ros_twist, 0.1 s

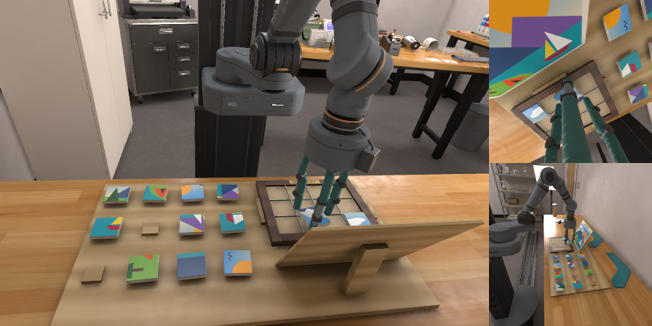R 514 108 70, 0 -1 -100, 20 -98 1, 59. Base. Camera 931 -130 483, -81 16 -56, 14 99 8

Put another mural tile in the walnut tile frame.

twist: {linear: {x: -0.029, y: 0.144, z: -0.040}, angular: {x: -0.02, y: -0.05, z: -0.52}}
gripper: {position: 0.048}
cmd_vel: {linear: {x: 0.000, y: 0.000}, angular: {z: 0.00}}
